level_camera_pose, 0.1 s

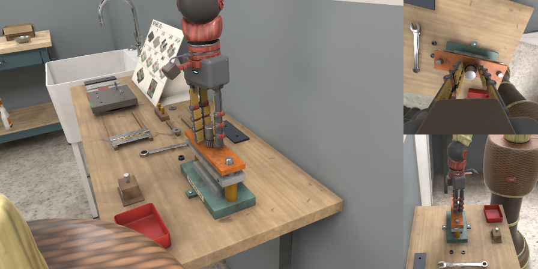R -8 339 657, 0 100 1, 62 1 -79, 40. Camera 483, -4 46 89, 100 8 0
R498585414500600501562501421040

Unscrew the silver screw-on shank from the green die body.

R498585414499600501514501401040
